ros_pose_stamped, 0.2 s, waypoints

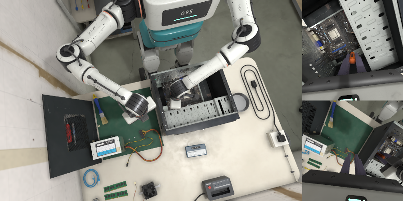R 484 -281 982, 0 0 -100, -34 94 0, 16. L 433 -104 849, 0 -1 -100, 95 -31 1, 20. Base. Camera 609 -260 1802, -22 5 -97, 25 97 -1
right_pose: {position: {x: 0.4845, y: -0.2813, z: 0.9823}, orientation: {x: -0.171, y: 0.985, z: 0.001, w: 0.001}}
right_gripper: {position: 0.0157}
left_pose: {position: {x: 0.4332, y: -0.1043, z: 0.8491}, orientation: {x: 0.810, y: 0.587, z: -0.001, w: 0.004}}
left_gripper: {position: 0.0202}
base: {forward: 0.0000, left: 0.0000, turn_left: 0.000}

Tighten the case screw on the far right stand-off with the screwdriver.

right_pose: {position: {x: 0.4845, y: -0.2812, z: 0.9822}, orientation: {x: -0.171, y: 0.985, z: 0.001, w: 0.001}}
left_pose: {position: {x: 0.4327, y: -0.1071, z: 0.8491}, orientation: {x: 0.832, y: 0.554, z: 0.001, w: 0.002}}
left_gripper: {position: 0.0000}
